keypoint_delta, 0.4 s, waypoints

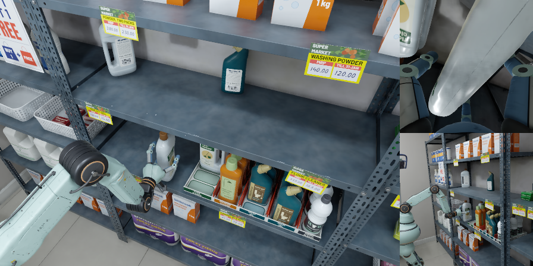R -163 936 847, 27 0 96, -96 0 27, 115, tips 0 -66 147, 57 33 147, -57 33 146. Base. Camera 1071, 0 69 72, 100 0 0

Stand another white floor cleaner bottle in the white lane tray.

R502500506488500502513500496t500514500i492495500m508495500
